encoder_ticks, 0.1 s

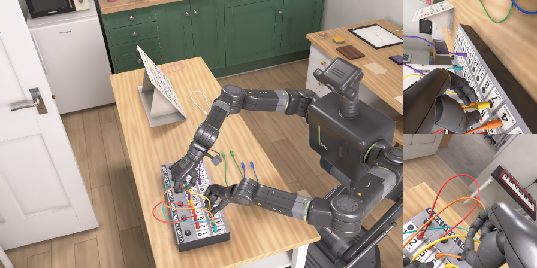R joints 115 21 -92 65 75 -73 48, 694 -108 188, 0 0 -100, 100 -1 0, 0, tips 18 39 107, 19 52 108, 7 45 62, -10 43 56, -22 42 51. L joints 106 20 -97 78 109 -37 -68, 628 -57 98, 58 -16 -80, 27 96 0, 14, tips 16 -32 125, 24 -60 125, 7 -61 125, -10 -42 59, -22 -40 54. Torso joints 177. Base. Camera 1051 780 1213, -34 -70 -63, -87 49 -6
3356,2284,1004,2790,2897,1216,2593,0,18,39,107,19,52,108,7,45,62,-10,43,56,-22,42,51,3251,2272,946,2930,3288,1623,1275,14,16,-32,125,24,-60,125,7,-61,125,-10,-42,59,-22,-40,54,177,0,0,2048

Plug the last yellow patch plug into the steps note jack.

3355,2284,1004,2790,2896,1217,2593,0,21,60,92,23,33,93,7,45,63,-11,42,56,-22,42,51,3250,2272,946,2930,3288,1624,1275,14,15,-32,124,24,-61,126,7,-61,125,-10,-39,63,-22,-40,57,177,0,0,2048
